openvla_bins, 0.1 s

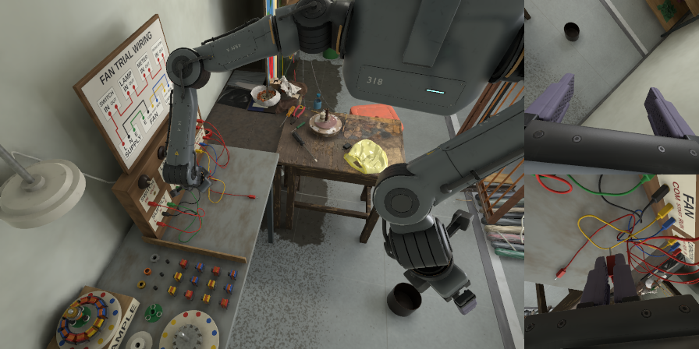R -224 29 1131, 3 13 99, -72 -68 11, 12. L 344 208 560, 56 53 64, 38 53 -76, 94. Camera 1040, -4 -65 -76

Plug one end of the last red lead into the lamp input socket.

119 125 123 132 113 153 0 128 128 128 128 128 128 255
